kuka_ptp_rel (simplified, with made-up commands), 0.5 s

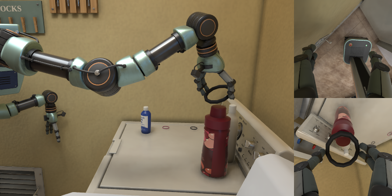R joints 59 53 56 -137 99 63, 587 -656 1228, 44 0 -90, 0 100 0, 83, tips 0 -53 145, 12 47 146, -12 48 146. L joints -16 0 116 0 -100 90, 329 237 844, 0 0 -100, 0 -100 0, 126, tips 0 75 145, 12 -74 147, -12 -74 147. Torso joints 820. Camera -90 -1086 1413, 63 73 -26, 76 -65 0

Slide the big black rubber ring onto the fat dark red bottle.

R: PTP_REL {A1 1.81, A2 -2.14, A3 -3.40, A4 -2.78, A5 -1.76, A6 -1.46}
R: GRIP(68.2)
